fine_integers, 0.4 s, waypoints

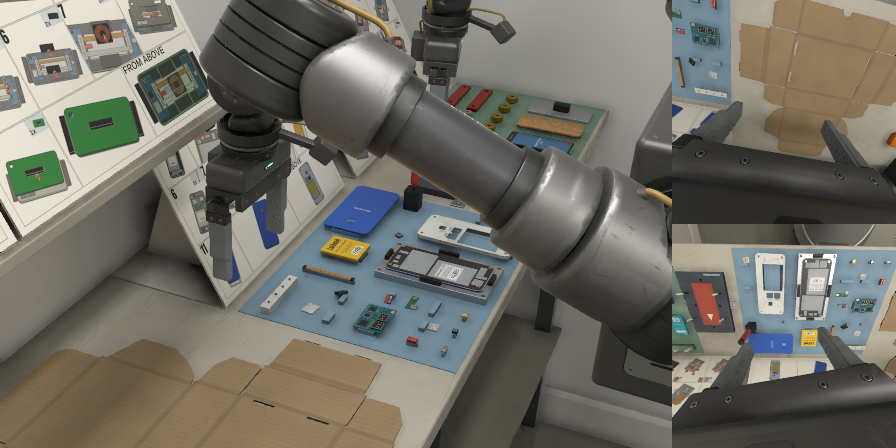R 482 -309 227, 0 0 -100, -27 96 0, 90. L 538 146 215, 0 0 -100, 0 100 0, 110. Base. Camera 17 1048 823, 36 -79 -49, -90 -43 4
48204,-30899,22676,4340,-31113,10,8998,53761,14601,21476,-3,-31410,-1,11000,0,0,0

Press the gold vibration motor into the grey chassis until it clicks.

45101,-26793,19928,15068,-27582,35,7538,53770,14619,21461,-2,-31412,3,11000,1,0,0
